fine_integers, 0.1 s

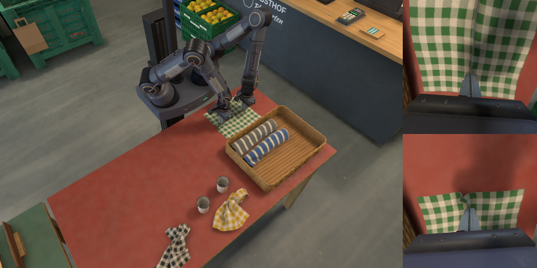R 336 58 13, 0 0 -100, -100 2 0, 2. L 339 229 13, 0 0 -100, -100 0 0, 2. Base. Camera 1037 -621 1216, -47 36 -80, 61 79 -1
33637,5827,1311,22017,-22385,-3,191,33861,22940,1309,-22150,22251,-39,191,0,0,0

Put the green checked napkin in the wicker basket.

33643,5775,1153,21992,-22375,30,291,33841,23015,1139,-22160,22265,-3,290,6,13,0
